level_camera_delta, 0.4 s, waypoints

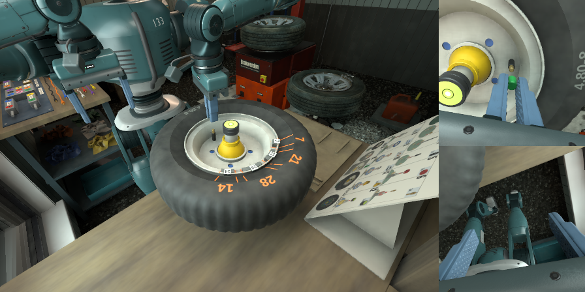R -272 236 417, 0 100 0, -83 0 -55, 90. L -35 288 453, 0 100 1, -40 -1 92, 12. Base. Camera 526, -4 66 75, 100 6 0

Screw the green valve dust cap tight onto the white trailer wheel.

R499500500500499499500 L500510500500501500498 B500500500
